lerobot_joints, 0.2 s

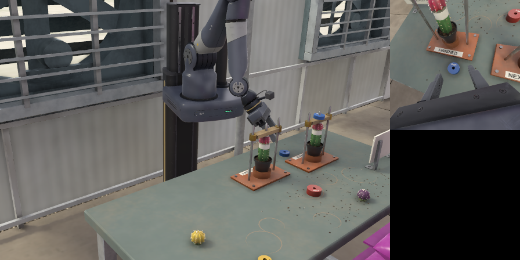R joints -10 45 124 131 34 12, 425 160 77, 43 50 -75, 76 -65 0, 60. Torso joints 528. Camera 1603 -618 646, -86 34 -38, 36 93 3
{"j1.pos": -10.0, "j2.pos": 45.5, "j3.pos": 123.7, "j4.pos": 130.9, "j5.pos": 33.8, "j6.pos": 12.0, "grip.pos": 54, "t1.pos": 528.4}

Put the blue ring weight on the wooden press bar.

{"j1.pos": -13.0, "j2.pos": 49.2, "j3.pos": 122.8, "j4.pos": 138.2, "j5.pos": 35.5, "j6.pos": 7.8, "grip.pos": 54, "t1.pos": 528.5}
